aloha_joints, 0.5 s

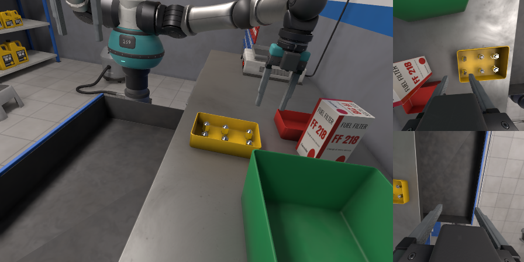R joints 128 2 -106 59 -50 98 -125, 424 42 407, 0 0 -100, 0 -100 0, 80. L joints 124 64 -119 51 100 -101 -16, 399 524 306, 0 -1 -100, 0 -100 1, 50. Torso joints 161. Camera 927 386 533, -83 -6 -56, -16 98 12
[2.165, 1.109, -2.070, 0.887, 1.749, -1.766, -0.273, 0.63, 2.239, 0.030, -1.856, 1.031, -0.874, 1.715, -2.187, 1.00, 0.161]

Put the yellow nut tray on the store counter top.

[2.178, 1.092, -2.089, 0.860, 1.759, -1.771, -0.288, 0.63, 2.238, 0.030, -1.856, 1.031, -0.874, 1.715, -2.188, 1.00, 0.161]
